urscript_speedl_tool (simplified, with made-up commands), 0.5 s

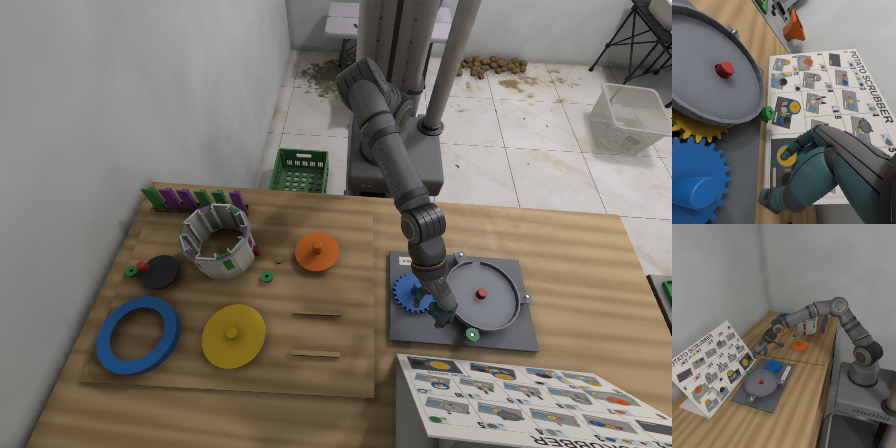R 195 691 207, -23 95 -20, 67 0 -74, 28, tips 13 11 104, 13 67 105, 5 37 62. Base. Camera 1621, 0 85 53, 100 0 0

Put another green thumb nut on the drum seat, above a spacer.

speedl(in_tool([-0.098, -0.145, 0.042, 0.19, 0.05, 0.66]), a=5)
rq_move(166)
set_thumb([0.000, 0.000, 0.000])
set_index([0.000, 0.000, 0.000])
set_middle([0.000, 0.000, 0.000])
set_base([0.000, 0.000, 0.000])
